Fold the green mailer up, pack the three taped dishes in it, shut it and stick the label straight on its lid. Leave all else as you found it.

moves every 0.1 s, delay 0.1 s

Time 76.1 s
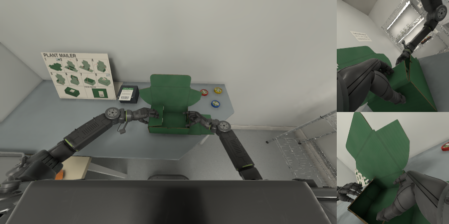C556 R526636337403520490491505599054t515493604i512582605m506536562r492534555l482533550e583615247 L478633334556583510420556481063t512498606i516423606m504421605r490420602l477422591e396594268 E500556

L506510504503507524500
Rm500500501 L503513504507506524500t499495500i501500500m500501500r500502500l501500500
Ri494498500 L501514503511505522500l500502501
L500515502515504521500i500502500r500502500
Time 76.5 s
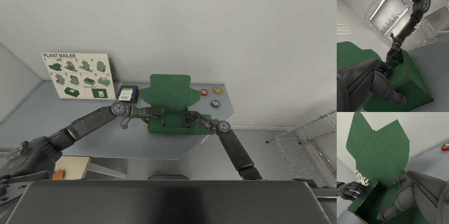C556 R526636337402520490491505599052t515494603i513581605m505536562r492534555l482533550e582615247 L479637335530595509405531490064t513497605i517422606m503419605r490422602l477421590e395587278 E500556

Rt486502499i494497500 L499515502518504518500t500497500i500503500m500502500r500502500l500502501
Rt487502499 L499513501520504515500t500497500m500502500r500503500
Ri495497500 L498512502517504512500t500497500i500503500m500502500l500502501
Rt488502499 L497511505510504508500t500497500i500503500m500502500r500503500l500502501
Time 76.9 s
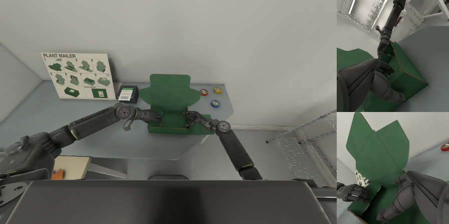C556 R526636337402520490491504600053t515493603i513581606m505536562r492534555l482533550e582615247 L477641335513595527401513499058t513493605i517424606m504421605r490425602l477423591e395586279 E500556

L497510507504503505500i500503500m500503500l500502501
Rt488502499 L497509509500503503500t500497500i500504500r500502500l500502500
L497508509498503502500t500497499m500503500r500502500l500502500
Ri494497499m499501501 L497508510497502502500i500504500r500502500l500502500
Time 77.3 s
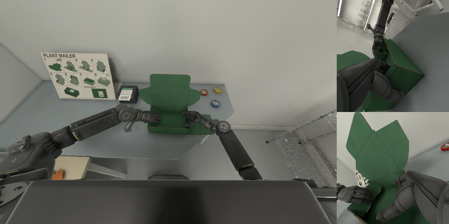C556 R526636337402520490491504600054t516493603i513582606m505536562r492534555l482533550e582615247 L476644337509594532400508503053t513490605i517425606m504424605r490427602l477426592e395587279 E500556

Ri494498499 L497508510497502502500t500497499i500506500m500504500r500504500l500503500
L497508509497502502500t500496500i500507500m500504500r500505500l500504500
L497507508497502502500t500496500i500507500m500504500r500505500l500504500
Lt500496500i500507500m500504500r500504500l499504500
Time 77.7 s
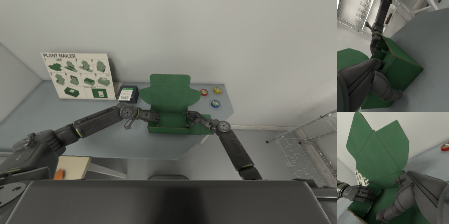C556 R526636337402520490491504600053t516493603i514581606m505537563r492534555l482533550e582615246 L475646340508596529400506506045t513486604i518429605m504428606r490432602l477431592e398587282 E500556

Ri493498499 Lt500496499i500507499m500504499r500504500l499504500
Lt500495499i499507499m500504499r500504500l500504500
Rt487502499m501500500 Lt500494499i499508500m500504500r500504500l500504500
R500500501500500500500i493498500 Lt500494499i499507500m500504500
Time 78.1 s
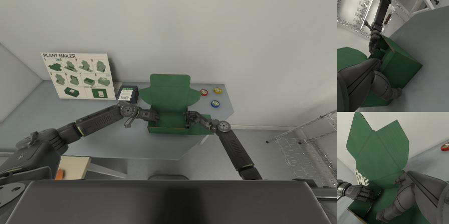C556 R526636337402520490491504600053t517493603i514580605m505537563r492534555l482533550e582615246 L475647341507596527400505507036t513481604i518433605m504432605r490436602l477435592e398587283 E500556

Rt486502499i493497500 Lt500493499i500508499m500504500r500503500l500503500
Lt500492499i500509499m500505500r500503500l500503500
R501503500 Lt500491498i500509498m500505499r500504500l500503500
Ri498498500 Lt500490497i500508498m500505499r500504500l500503500
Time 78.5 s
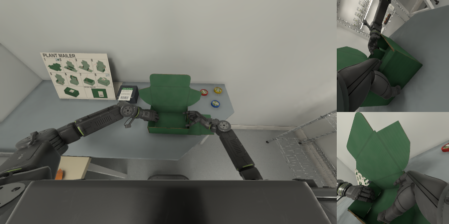C556 R526635337403520490491504600053t513493603i510579606m506537563r492534555l482533550e582615246 L475647340507596527400505506024t513476603i518440605m504438605r490441602l477439592e398587282 E500556

Lt501488496i500508498m500504499r500504500l500504500
R502508498499500501500i499499500 L501500499500500499500t501487496m500503500
R502513497 L500500499t501486496i499507499m500503500
R502514497499500501500t491502500i499500500m499499500 L499500499500500498500t501485495l500501500
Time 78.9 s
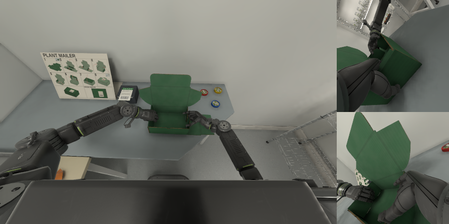C556 R526636337402520490491505599053t513493603i511579606m506537563r492534555l482533550e582615246 L474647341507596527400506506017t513473603i518444604m504443604r490445602l477443592e398587282 E500556

R501513497499500501500i498500500 L498500500500500498500t501484495i500508499m500503500r500502500l500502500
Rt487502499 L498500500500500498500t502484494i500510498m500505499r500503499
L497500500500500498500t502483494i500511497m500506498r500504499l500502500
Rt484503499 Lt502482493i499512497m500506498l500503500
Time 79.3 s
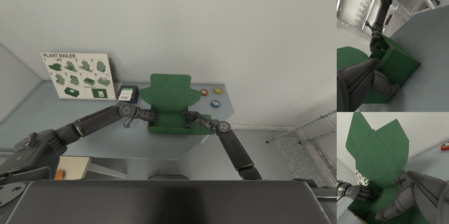C556 R526637337402519490491505599053t518493603i515582606m505536563r492534555l482533550e582615246 L473647341509596527401508506013t513470602i518445605m504444605r490445602l477445592e398587282 E500556

Rt483502498i494499499 Lm500506498r500504499
Rt482502498 Lt503481492i499513496m500507498
Rm500501499 Lt503480491i500514495m500508497r500505499l500503499
Ri493500499 Lt503478490i500515495m500508497
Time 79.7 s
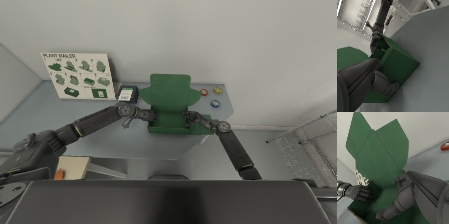C556 R526637337402519490491505599052t517494603i516581606m505536563r492534555l482533550e582616246 L473647341510596527401508506011t513469602i517446605m503445605r489446602l477446592e397587281 E500556

Rm501501499 Li500515495m500509497r501505498
Ri493499499 Lt504476489i499516495r501506498
Rt483502499i492499499 Lt504475487i499516494m501509496
Ri492499499m500500501 Lt504474486i499517493m501509496r500505498l501502500
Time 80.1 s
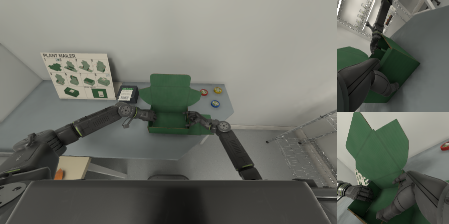C556 R526637337402520490491505599052t517494603i516581606m505537562r492534555l482533550e582615246 L473647341510596527401508507009t513468603i518447605m503447605r490447602l477447592e397587281 E500556

Rm500499501 L500502500501500499500t505473486m501510496
Ri491498499 L500506500502500499500
L500510500503500499500
Ri491497499 L500513500504499499500
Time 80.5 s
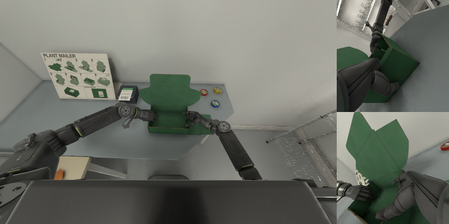C556 R526637337402520490491505599052t517494604i515581606m506536563r492534555l482533550e582615246 L473648341510595528401509507008t513468603i517448605m504448605r489447602l477447592e397588281 E500556

Rt482502498i491497499 L500517500504499500500
L499520499504500499500t504475487m500507497r500503499
R500511500t482502498i491496500m499500499 L499521499t502488495i500507498m500503499r500501500l500501500
L499521500503501499500t501500500i500499500m500499500r500499500l500499500
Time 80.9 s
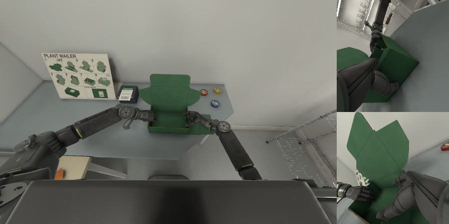C555 R526637338402520490491504599051t516495604i513581605m506536563r492534555l482533550e581616248 L473648342510594532400508506006t512468603i517450604m504449604r489448601l477448592e397588281 E500556

R500502503500500500500i492495500 L500502503499500500500t501500500i500498501l500499500
Rt482501498
Rt482501498 Lr500501500
hold
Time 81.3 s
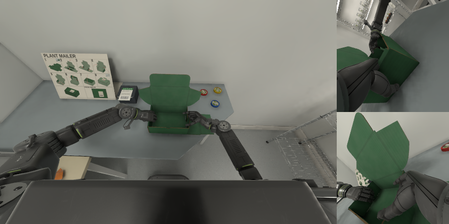C556 R526635337403520490491504599051t514494603i511579606m505536562r492534555l482533550e582615247 L473648341509595530400508505011t513471603i517447605m504447604r489447601l477447592e397588281 E500556

Rm500501501 Lt500497499m500501500
Ri496498499 Lt500499500i500502499m499499500r500499500l500490500
Ri497499499 L498506502502500499500t501488496i500508497m500502499r500501500l500496500
L498510502503501499500t503477490i500514495m500506498r501502499l500504500
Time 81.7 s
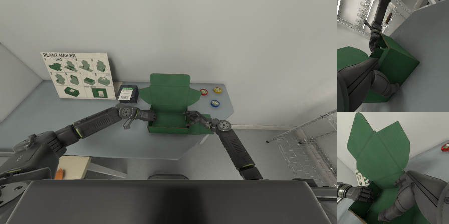C556 R526635337403520490491504599051t512494603i510578606m505536562r492534555l482533550e582615247 L473648341509595531400508505011t513471603i517448605m504447604r489447602l477442592e397588281 E500556

Ri498500500 L497515502503501499500t504471484i499517493m500508497r501503499l500509500
Rt487502498m500500501 L497518501503501499500t502478490i499511496m500504499l500505500
Ri499500500 L497518501503501499500t500493497i500501499m500499500r499499500l500497500
Rt487501498i500499500 Lt500502501i501496501m500496501r499497501l500493500
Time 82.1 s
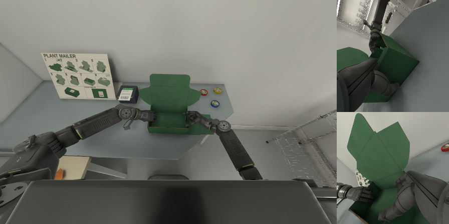C555 R525635338402520490491504599051t512495604i510580605m505537563r492534555l482533550e582615248 L473649342509594533400508505005t513469603i517452604m504451603r490450601l477449592e397588281 E500556

R499501503r500499500 L499501502499500500500t500499500i500499500m500499500r499500501l500497500
Rt487500498i500499500 L499501502
R499501502500500500500t488500498i501500500 Li500501500
Rr500500501 Lm500501500
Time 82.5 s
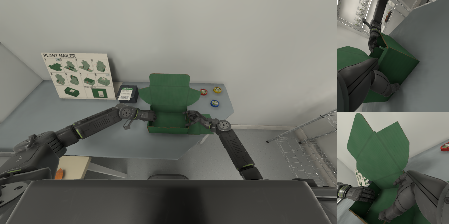C556 R525635337402520490491505599051t511495603i511579606m505536563r492533555l482533550e582615247 L473648342508594532400507504009t513471603i518450604m504449604r489449602l476444592e397588281 E500556

R501502500t490502499 Lt500497499i500502500
Rt491501499i501500500 Lm500502500
Rt492501499m501500500 Lt500496499r501500499
Rt493501499 Lt500495499
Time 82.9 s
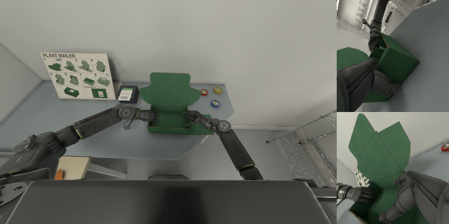C556 R525635337402520490491505599052t510494603i513579606m505537563r492533556l482533550e582615246 L473648341508594532400507505008t513471603i518450605m504450604r489449602l476445592e397588280 E500556

Rr500501500
Rt494501500i500499501
Rm499500500 Lt500494498i500502499
Rt495501500i500498501 Lr499500501
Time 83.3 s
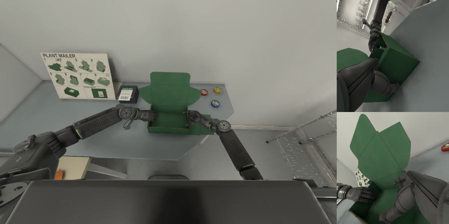C556 R525635337402520490491505599052t510494603i513580606m506537563r492534555l482533550e582615246 L473648341508594532400507505008t513470604i518450605m504450604r490449601l476445592e397588280 E500556

hold
Rt496502500i500499500 Lt500494498
Ri499501499m500500499 Lt500493498
Ri499502499
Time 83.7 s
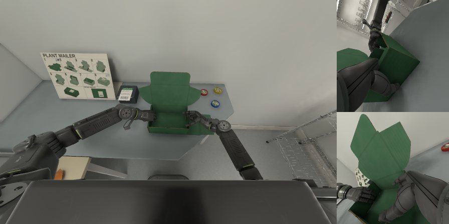C556 R525635337402520490491505599051t511494603i514578606m505537563r492534556l482533550e582615246 L473648341508594532400507504007t513470604i518451604m504450604r489449602l476445592e397588280 E500556

Rt497501499i499503499
Ri499503499 Lt500493497
Rt497501500 Lt500492497
hold
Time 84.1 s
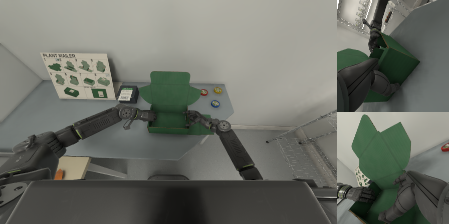C556 R525635337402520490491505599052t512494603i514581606m505537562r492534556l482533550e582615246 L473648341508594532400507504007t513470603i518451604m504450604r489449602l476445592e397588280 E500556

Rt498500500
Ri499500500m501500500
Ri498500500 Lt499491497
hold
Rt498500500i498499500 Lm500502499
Rt499500500 Lt500491497
hold
Rt500501500
Rm499499501 Lt500490497
Rt501500500 Lt500490496i499502500
Rt501500500 Lm501501499
Rt502500500
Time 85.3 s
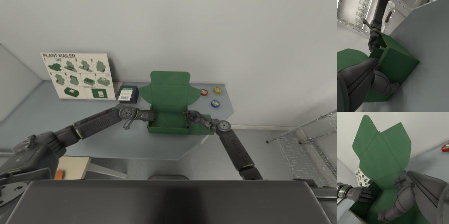C556 R525635337402520490491504599051t514494603i513580606m505536563r492534556l482533550e582615246 L473648341508594532400507504006t513469603i517451605m504450604r489449602l476445592e397588280 E500556

Rt503500500i498500500m500501500 Lt500490496
Rt499497501 Li500502499m500501500
Rt498496501 Lt500489496
Rt497496500 Li501502499
hold
Ri497501500 Lm499501500
hold
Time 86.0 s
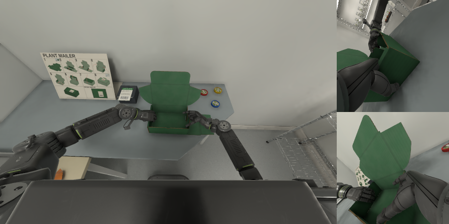C556 R525635337402520490491504600056t513490603i513580606m505537563r492534556l482533550e582615246 L473648341508594532400507504006t513469603i518451604m504450604r489449602l476445592e397588280 E500556

Ri498500499m500500499
Ri498501499 Lt500488496
Ri498503498
Ri498505498 Lt501488496m500501499
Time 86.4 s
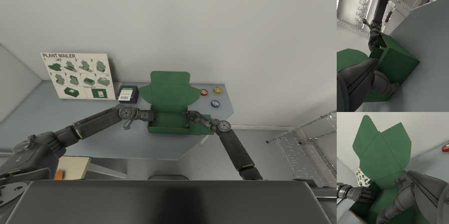C556 R525635337402520490491504600056t513490603i513579606m505537562r492534556l482533550e582615246 L473648341508594532400507504006t513469603i518451604m503450604r489449602l476445592e397588280 E500556

Ri498505498
Ri497505499 Li499502499
Ri497504499
Lt501488495
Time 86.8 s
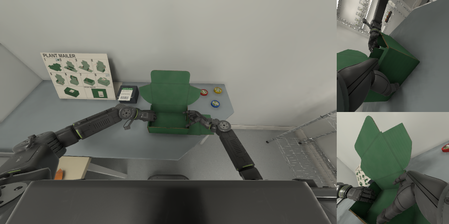C556 R525635337402520490491504600057t513490603i514582606m505537562r492534556l482533550e582615246 L473648342508594532400507504006t513469603i517451604m503450604r489449602l476445592e397588280 E500556

hold
Ri497502499m500500501
Lm501502500
L500502500501501499500t500492498i500501500m500499501r501503500l500505500
Ri496501499 L500504500501501498500t502483494i500507498m500502500r501504500l500506500
L499506499t503473486i500513494m500506497
L499508499502502498500t504470483i499514494m500507497r500505498
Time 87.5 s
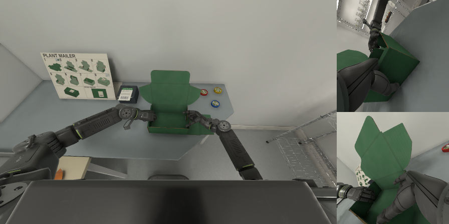C556 R525635337402520490491504600057t513489603i513581606m505536563r492534556l482533550e582615246 L473648342508594533400507505005t513469604i518452604m504451604r490450603l476450592e397588280 E500556

L499510499502502498500t504469483i499514494m500507497l501503499
L498512498502502498500m500506498l501504499
Ri497501500 L498513498
Ri497500500 Lm501506497
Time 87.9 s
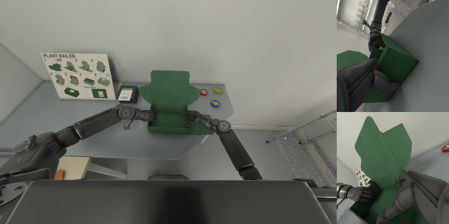C556 R525635337402520490491504600057t513490603i513581605m505537563r492534556l482533550e582615247 L473649342509594533400508506004t513469604i517453604m503452604r489451602l476451592e397588280 E500556

Rm500500499
Ri496499500
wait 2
Rt499500500i497500499
Ri497501499
Ri497502499 L498514498
Ri497504499 L498515498t503476489i500510496m500504498r501503499l501502499
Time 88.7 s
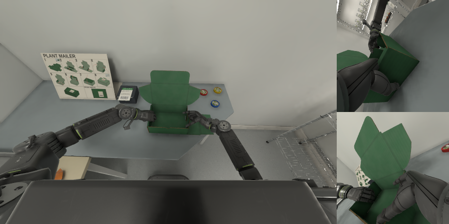C556 R525635337402520490491504600056t513489603i512580606m505537562r492534556l482533550e581615247 L472649342509594533400507506004t513469604i517453604m504452604r489451602l476451592e397588280 E500556

Lt501491497i500504499m500502499r500501500l500501500
Ri498503499 Lt500501500i500499500m500499500r500499500l500499500
Ri498502498m500500501 L498515498502502497500t500501500i499499500m500499500r500499500l500498500
Ri498503498 Lt500501500i500498500m500498500r500498500l500498500
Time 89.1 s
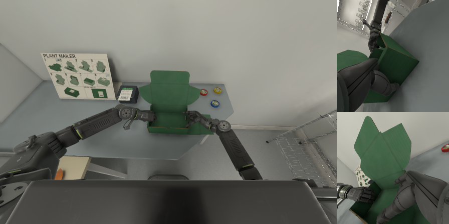C556 R525635337402520490491504600058t513490603i512583606m505537562r492534556l482533550e581615247 L473649342509594533400508505007t512471604i517452604m504451604r489451602l476450592e397589280 E500556

Ri498505498 Lt501501499i500497500m500497500r500497500l500497500
Lt501505499i500494500m500494500r500493500l500493500
Rt499499499 L497513499t501512500i500487501m500488501r500492500l500488500
Rm500500499 Lt501514500i500488501m500489501r500491500l500489500
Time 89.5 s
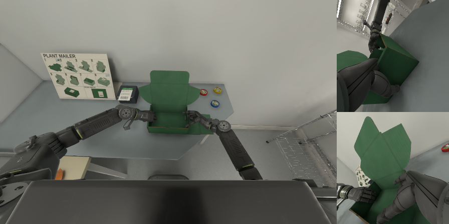C556 R525635337402520490491504600057t513490603i513582605m505537563r492534556l482533550e581615247 L473649342510594533401509506013t512474604i517449604m504448604r489447602l476446592e397589280 E500556

Lt500509501r500492500l501492500
Rt498498499 Lt500503500
Ri498504498 Lm500499500
Rt498499499 Lt500499500i500499500
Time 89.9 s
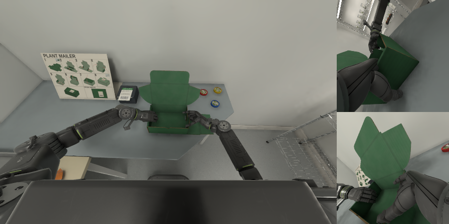C556 R525635337402520490491504599057t513490603i513581605m505537563r492534556l482533550e581615247 L473649342511594533401509506036t513486604i517437605m504437605r489436602l477435592e397589280 E500556

Rt498500500i498504498
Rt498501500
Rt499501501i498504499
Rt499502500m500499499 L496511499t500503500i500497500m499496500r500496500l500496500
Rt499502500i498503499 L496504499t500507500i500493500m499492500r500493500l500493500
Rt499503500 L496496499
L496488499
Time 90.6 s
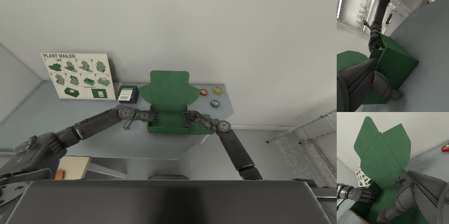C556 R525635337402520490491504599053t513493603i513580605m505536562r492534556l482533550e581615246 L473649341510594533401509506045t513490604i517432605m503432605r489431602l477429592e396589280 E500556

Rt498502500i497503499 L497479499
Ri497503499 L498466498502500499500t500506500i500494500m500494500r500493500l500496499
Rt498500500i497502500 L500455498t500511500i500488500m500489500r500488500l500492497
Rt498500500 L501452499500499500500t500516500i500485500m500484501r501487500l500489496
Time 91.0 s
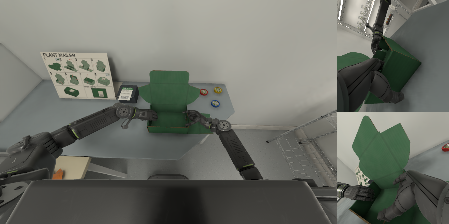C556 R526635337402520490491504599051t513495603i513581605m505536562r492534556l482533550e582615246 L472642341511593534401510507056t513495604i517426605m503426605r489426602l477425592e394585278 E500556

Ri498500500 L503454499499497500500t500514499m500487501r501488500l500490495
Rm500501501 L506464499496493500500i500494499m501492500r500491500l500492496
Ri499501499 L510475499494489499500i500497499
L514486499492485499500
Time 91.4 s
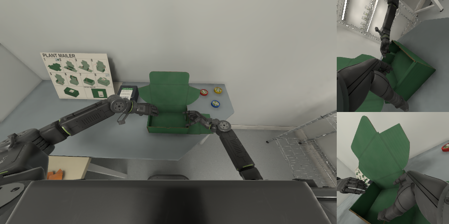C556 R525635337402520490491505599051t514495604i512581606m505536562r492534556l482533550e582615246 L473629341510594534401509504081t513510603i518413605m503411606r490412602l477414587e392581279 E500556

L516494499490482499500
L518499499489481499500
L518501499489480499500
Rt499499499 L518502499489480499500e514508509
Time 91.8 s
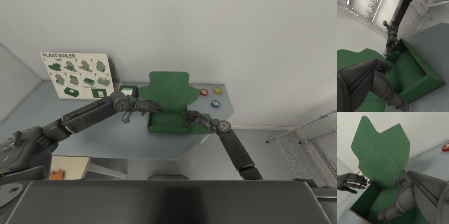C556 R525635337402520490491505599051t513495604i512580606m505537562r492534556l482533550e582615246 L477626340506597525402510485081t513511603i518411604m504410605r489409602l477412586e394582282 E500556

Rm500500501 L518502499489479499500
Rt500499500 L518501499489479499500
Rt501499500 L518501499489479499500
Rt502499500i500502500 L518501499489480499500
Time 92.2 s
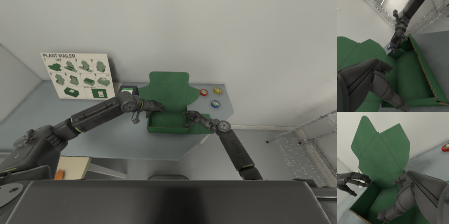C556 R525635337402520490491505599051t514495603i513580606m505536563r492534556l482533550e582615246 L483627340502599514408507462081t513511603i518411604m504410605r489409602l477412586e399585284 E500556

L517501499489481499500
Rt499498501 L512501500492486500500
Rt497497500m500501500
Rt497496500
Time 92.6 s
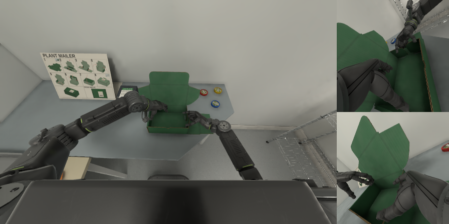C556 R525635337402520490491504599053t516493604i514581606m505536563r492534556l482533550e582615245 L488628339501600502417502444081t513511603i518411604m504410605r489409602l477412586e404589286 E500556

Rt497497499i498501499
hold
Rt497498499i498502499
Rt497498499
Rm499500500 L500505499
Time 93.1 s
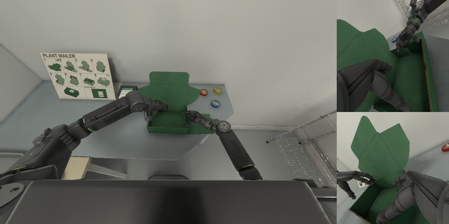C556 R525635337402520490491505599056t514490603i513580606m505537563r492534556l482533550e582615245 L488628339501600501419501441081t513511603i518411604m504410605r489409602l477412586e405589287 E500556

L500522501
R501499499t497498499m500499500 L500541502
R501487497t496498499m500499500 L500556503
R502476494501499499500t498506501i499500500 L500559503500501501500
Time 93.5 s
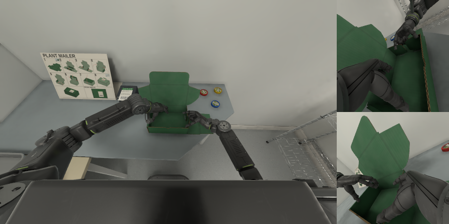C556 R525635337402520490491505599056t513490603i513580606m505537563r492534556l482533550e582615245 L488635340501600501419501441081t513511603i518411604m504410605r489409602l477412586e406591286 E500556

R507472493503496496500t500511498i500492493 L500547502
R511475494505493492500t502516493i501488487 L500532500
R517482496508489488500t501514488i501492488 L499521499
R520487498509487485500t501515497i501493501m501500498r500500499l501500499 L500515499
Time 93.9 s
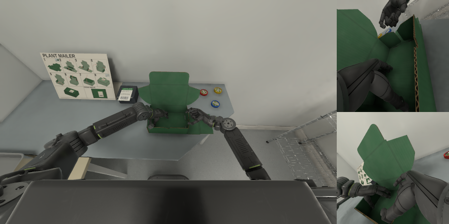C556 R528628335404525487487502599037t513504599i513570596m505536563r492534556l482533550e587613244 L488650341500600500419500442081t513511603i518411604m504410605r489409602l477412586e410596284 E500556

R522490498510486484500t500499498i500501498m501500500r500499500l501500500
R523491499511485483500t500499496i500501496 Lm499499501
R523492500511485483500t500504498i501495497m500500499r500500499l500500499
R523493500511485483500t500498498i500501498m499500500r500501500l500500501 Lt500499500
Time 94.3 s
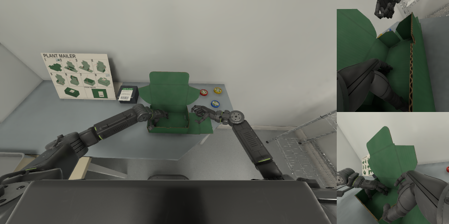C556 R536625334415546475469494595030t513510593i513568592m506536562r492533555l482533550e596607251 L488651342502600502419503442081t513512603i518411604m504411604r489410602l477412586e410597284 E500556

R523493500511485483500t500501498i500500499l500500501 L499508499
R523493500511485483500t500498497i499504498m500500501r500500501l500500501
R523493499511485483500 Lt500498501
R522493500511485483500i500501500 Lm499498502
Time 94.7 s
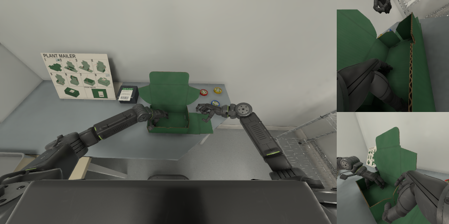C556 R543623334430564470453490588031t513510591i513570591m505536562r492534556l482533550e602602256 L488651342502600503419503442081t512512603i518411604m504411604r489410602l477412586e410597284 E500556

R521495500511485483500
R520498501512485484500e517480512 Lt501497501
R520501501513486485500e517479510
R519505502514486486500e514482507 Lm499497501
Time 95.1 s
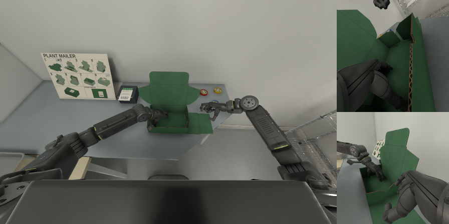C556 R550622334445578469439489579031t513509591i513570591m505536562r492534556l482533550e605597259 L488651342502600503419503442081t512511603i518411604m503411605r489410602l477412586e410597284 E500556

R519509503515486487500
R518512505516486489500
R516516505517486490500 Lm499497501
R515519506519486491500
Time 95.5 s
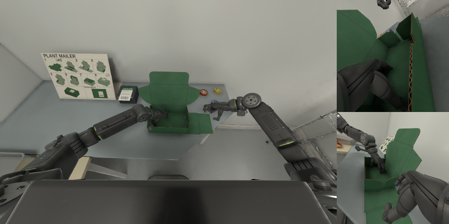C556 R556626335461589476427486566031t513509591i513570591m505536562r492534556l482533550e609593261 L488651342502600503419503442081t513511603i518411604m504411605r489410602l477412586e410597284 E500556

R515521507519486491500
R515523507520486492500 Lm499496501
R515524508520486492500 Lt501497501
R514526507519487493500
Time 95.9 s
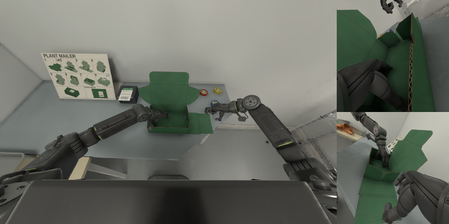C556 R562634338474596492415481549031t513509591i513570591m505536562r492534556l482533550e608594260 L488651342502600503419503442081t513511603i518411604m504411605r489410602l477412586e410597284 E500556

R512528507517488494500
R509531506514490495500
R503537504510493496500 Lt501497501
R498538503 Lt501496501m499496501
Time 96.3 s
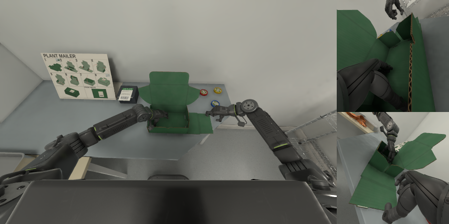C556 R565643340479598506409479535031t513509591i513570591m505536562r492534556l482533550e605597260 L488651342502600503419503442081t513511603i518411604m504411605r489410602l477412586e410597284 E500556

R497529501
hold
Lm498495500
Lt501496501
